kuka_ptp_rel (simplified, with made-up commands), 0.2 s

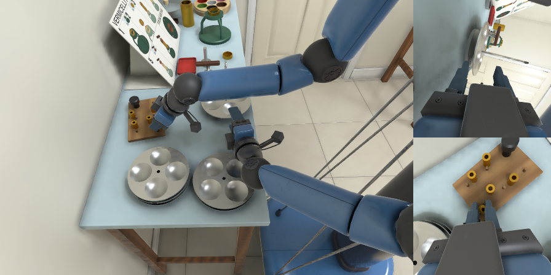R joints -3 8 80 -17 -55 29, 612 -238 862, 56 -21 -80, -34 -94 0, 16. L joints -43 3 65 99 -37 -20, 369 -229 880, 17 -96 -21, 4 -21 98, 52. Torso joints 777. Base. Camera 414 275 1442, 5 -61 -79, -100 0 -6

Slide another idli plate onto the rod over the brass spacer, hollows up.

R: PTP_REL {A1 -0.02, A2 -0.23, A3 2.20, A4 0.36, A5 -1.89, A6 -0.66}
R: GRIP(0.0)
